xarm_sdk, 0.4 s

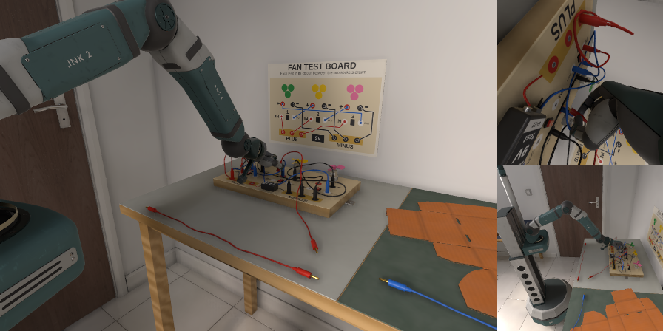R 775 -226 64, 48 -72 -50, 83 55 0, 0, tips 18 37 106, 19 56 108, 6 44 63. Base. Camera -124 -415 364, 90 30 -31, 31 -95 -3
arm.set_servo_cartesian([774.9, -226.4, 63.9, -179.9, 60.3, 123.7])
arm.set_gripper_position(0)
arm.move_thumb(18.3, 36.6, 105.8)
arm.move_index(18.6, 55.5, 107.9)
arm.move_middle(6.3, 44.5, 63.0)
base.move(0.0, 0.0, 0.0)

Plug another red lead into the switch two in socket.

arm.set_servo_cartesian([774.4, -225.4, 63.1, -179.9, 60.2, 123.6])
arm.move_thumb(19.2, 50.4, 98.6)
arm.move_index(21.7, 42.3, 99.6)
arm.move_middle(6.3, 44.1, 63.2)
base.move(0.1, 0.0, 0.0)
